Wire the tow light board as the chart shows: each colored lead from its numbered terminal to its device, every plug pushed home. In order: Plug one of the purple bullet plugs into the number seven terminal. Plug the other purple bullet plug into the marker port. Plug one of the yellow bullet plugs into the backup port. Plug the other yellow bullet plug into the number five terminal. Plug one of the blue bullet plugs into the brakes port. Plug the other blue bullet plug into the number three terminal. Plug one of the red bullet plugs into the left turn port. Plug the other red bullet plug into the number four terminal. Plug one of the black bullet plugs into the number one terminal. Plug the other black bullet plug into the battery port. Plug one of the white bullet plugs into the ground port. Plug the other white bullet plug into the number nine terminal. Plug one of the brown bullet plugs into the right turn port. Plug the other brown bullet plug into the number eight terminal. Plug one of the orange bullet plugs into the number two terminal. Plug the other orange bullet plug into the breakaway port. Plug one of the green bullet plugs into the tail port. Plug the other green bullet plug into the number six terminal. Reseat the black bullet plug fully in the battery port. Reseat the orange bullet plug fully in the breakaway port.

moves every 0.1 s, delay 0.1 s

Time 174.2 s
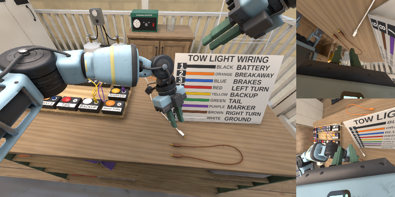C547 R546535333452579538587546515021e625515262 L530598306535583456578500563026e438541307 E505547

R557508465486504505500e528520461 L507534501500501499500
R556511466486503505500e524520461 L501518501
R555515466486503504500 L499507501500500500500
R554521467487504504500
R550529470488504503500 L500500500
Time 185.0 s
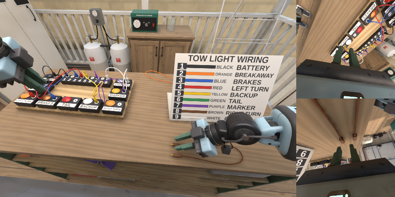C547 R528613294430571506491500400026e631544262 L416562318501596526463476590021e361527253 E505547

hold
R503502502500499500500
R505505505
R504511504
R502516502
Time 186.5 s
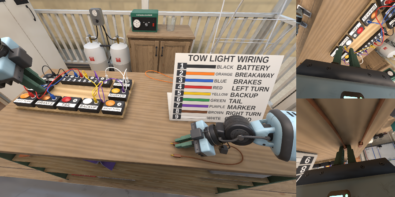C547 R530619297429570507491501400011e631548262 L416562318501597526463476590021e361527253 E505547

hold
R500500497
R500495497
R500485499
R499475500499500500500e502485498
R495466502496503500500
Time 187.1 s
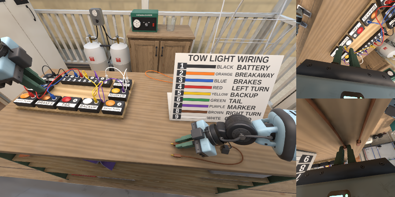C547 R530616296429571506492500400011e632546261 L416561318501597526463476590021e361527253 E505547

R491460506491508500500
R482459512483515501500
R475463516475522502500 L500500500
R471471519472525502500
R471477520471526501500e472478527
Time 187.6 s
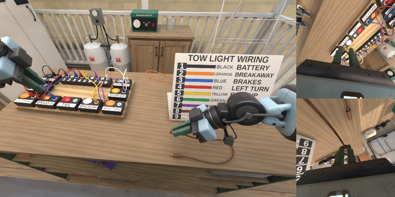C547 R523596301430571504471476407011e628535267 L416561318501597526463476590021e361527253 E505547

R471483519472526501500e471478525
R471486519472526501500e470480523
R471489519472526501500
R472490520472526500500
R472491520472526500500
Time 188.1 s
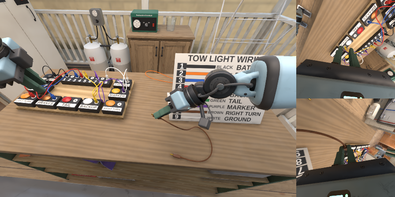C547 R507587311430571500437438454011e612525280 L416562318501597526463476590021e361527253 E505547

R472492519472525500500
R472493519472525499500
R471494520471526499500
R471496519472526499500
R471497519472526498500
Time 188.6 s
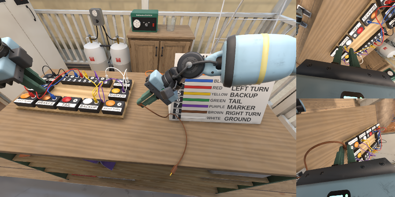C547 R492583321430571496430433523011e594520288 L416562318501597526463476590021e361527253 E505547

R472499520472526498500
R472502520472526498500
R472505519472526498500
R471509519472526497500
R472520519473525497500
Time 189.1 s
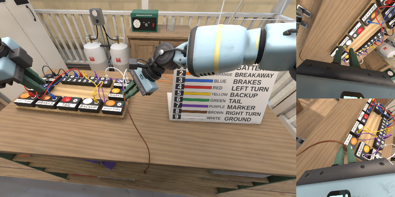C547 R476584332430571492454464581011e574520294 L416562318501597526463476590021e361527253 E505547

R474530518475523497500
R483533512483516498500
R491530506492508499500
R498518502498503500500
hold
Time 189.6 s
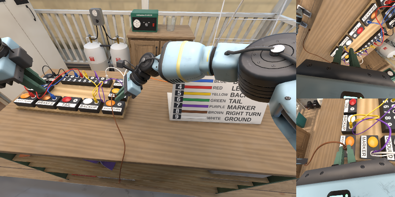C547 R465598339431571489484500599011e557531296 L416562318501597526463476590021e361527253 E505547

R501500501
hold
hold
hold
hold
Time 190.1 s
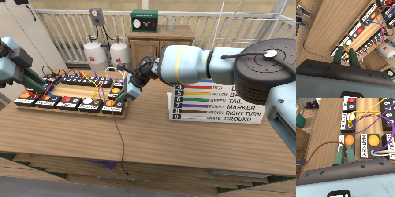C547 R465599339430571490485500599011e556532297 L416562318501597526463476590021e361527253 E505547

hold
hold
hold
hold
hold
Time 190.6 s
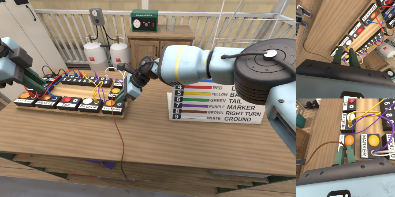C547 R465599339430571490485500599011e556532297 L416562318501597526463476590021e361527253 E505547

hold
hold
hold
hold
hold
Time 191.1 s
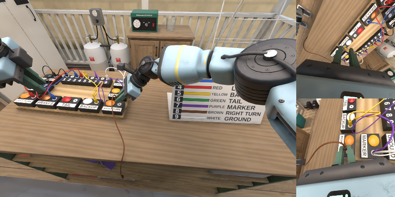C547 R465599339430571490485500599011e556532297 L416562318501597526463476590021e361527253 E505547

hold
hold
hold
hold
hold
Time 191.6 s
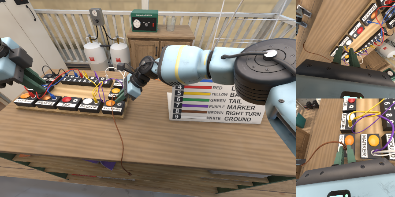C547 R465599339430571490485500599011e556532297 L416562318501597526463476590021e361527253 E505547

hold
hold
hold
hold
hold
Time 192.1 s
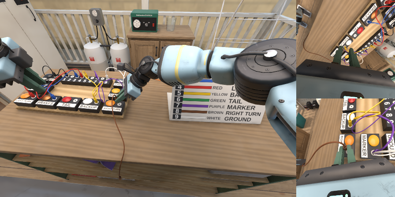C547 R465599339430571490485500599011e556532297 L416562318501597526463476590021e361527253 E505547

hold
hold
hold
hold
hold
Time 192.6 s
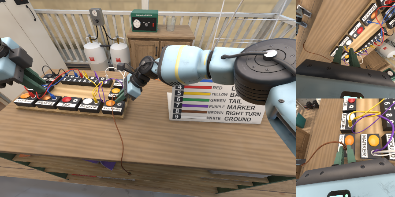C547 R465599339430571490485500599011e556532297 L416562318501597526463476590021e361527253 E505547

hold
hold
hold
hold
hold
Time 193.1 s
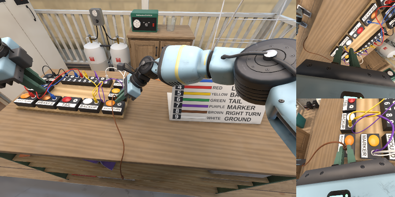C547 R465599339430571490485500599011e556532297 L416562318501597526463476590021e361527253 E505547

hold
hold
hold
hold
hold
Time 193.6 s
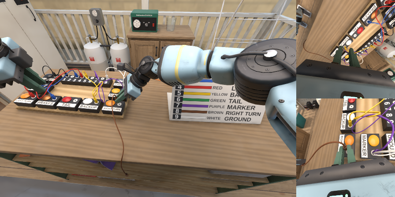C547 R465599339430571490485500599011e556532297 L416562318501597526463476590021e361527253 E505547

hold
hold
hold
hold
hold
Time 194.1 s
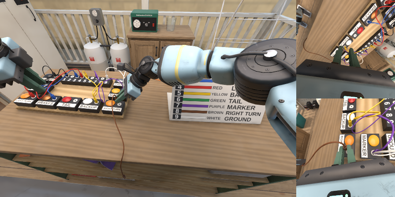C547 R465599339430571490485500599011e556532297 L416562318501597526463476590021e361527253 E505547

hold
hold
hold
hold
hold
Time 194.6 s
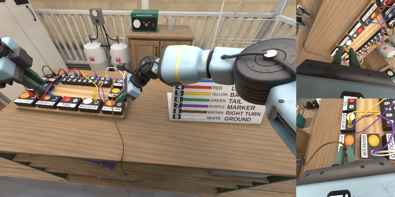C547 R465599339430571490485500599011e556532297 L416562318501597526463476590021e361527253 E505547

hold
hold
hold
hold
hold
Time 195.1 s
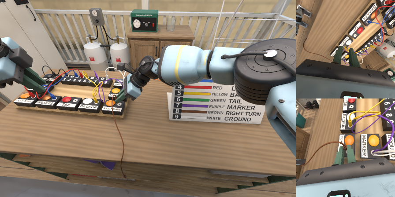C547 R465599339430571490485500599011e556532297 L416562318501597526463476590021e361527253 E505547

hold
hold
hold
hold
hold
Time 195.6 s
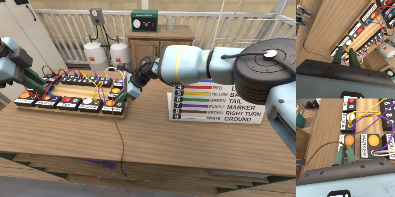C547 R465599339430571490485500599011e556532297 L416562318501597526463476590021e361527253 E505547

hold
hold
hold
hold
hold
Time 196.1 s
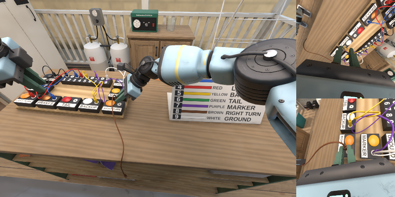C547 R465599339430571490485500599011e556532297 L416562318501597526463476590021e361527253 E505547

hold
hold
hold
hold
hold
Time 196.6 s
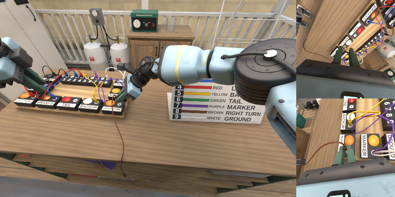C547 R465599339430571490485500599011e556532297 L416562318501597526463476590021e361527253 E505547

hold
hold
hold
hold
hold
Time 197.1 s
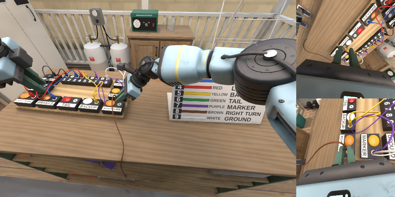C547 R465599339430571490485500599011e556532297 L416562318501597526463476590021e361527253 E505547

R503501503499500500500
R505503505
R504503504
R501503502
R500504500
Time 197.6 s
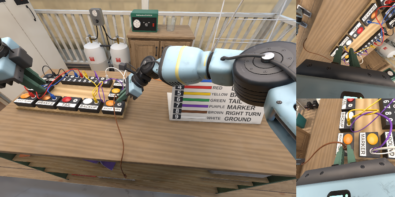C547 R466600340430571489485500599011e557533297 L416562318501597526463476590021e361527253 E505547

R500505499
R500505500
R500505501
R500505500
R500504500
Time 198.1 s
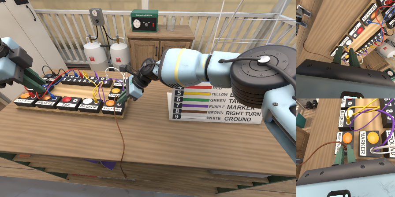C547 R466603341430571489485500599011e556535297 L416562318501597526463476590021e361527253 E505547

hold
hold
hold
hold
hold
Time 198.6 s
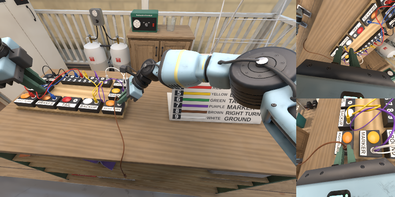C547 R466603341430571489485501599011e556536297 L416562318501597526463476590021e361527253 E505547

hold
hold
hold
hold
hold
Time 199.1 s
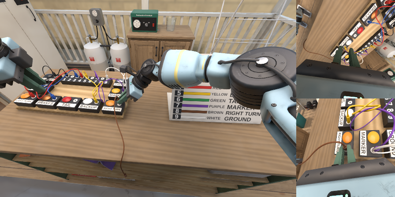C547 R466603341430571489485501599011e556536297 L416562318501597526463476590021e361527253 E505547

hold
hold
hold
hold
hold
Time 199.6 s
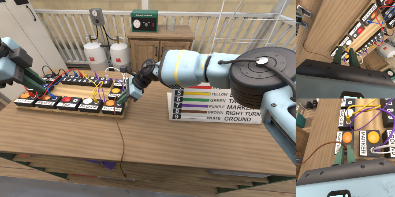C547 R466603341430571489485501599011e556536297 L416562318501597526463476590021e361527253 E505547

R500505500
R500508500
R500510500
R500511500
R500514501
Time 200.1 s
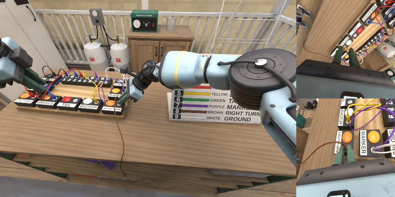C547 R466604341430570489485500599011e556537297 L416562318501597526463476590021e361527253 E505547

R500515501
R500512500
hold
hold
R500506501
